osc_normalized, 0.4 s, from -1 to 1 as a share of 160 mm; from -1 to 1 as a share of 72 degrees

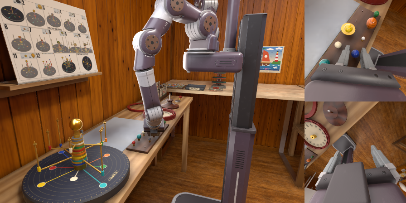R 177 -446 297, 0 0 -100, -47 -88 0, 94. L 266 190 34, 24 -67 -70, -94 -34 0, 35. Base. Camera -37 1040 426, 33 -91 -24, -94 -34 0

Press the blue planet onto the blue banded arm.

[0.000, 0.000, 0.000, 0.000, 0.000, 0.000, -1.00, 0.002, -0.003, -0.003, -0.007, -0.001, 0.000, 1.00, 0.000, 0.000, 0.000]
